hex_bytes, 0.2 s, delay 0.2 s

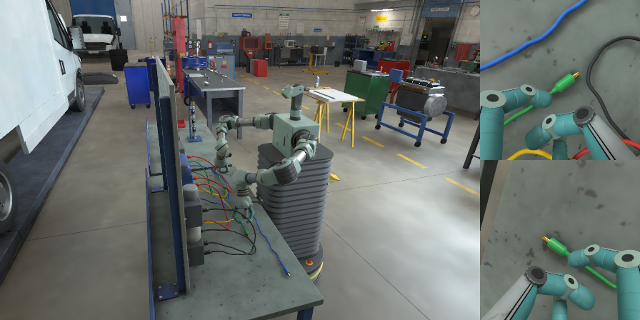R -130 926 1817, -10 93 35, 26 36 -89, 28, tips 0 28 103, 17 9 132, -16 9 132. L 41 926 1235, 10 93 -34, 26 -36 -90, 28, tips 0 -28 103, 17 -9 133, -17 -10 132. Base. Camera 973, 1 42 91, 100 -1 0

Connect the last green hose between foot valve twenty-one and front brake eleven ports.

7F183A88D8058027E8CD68008008008008008008008008007F87E2894800800800CCC800800800800800800800800800800800800
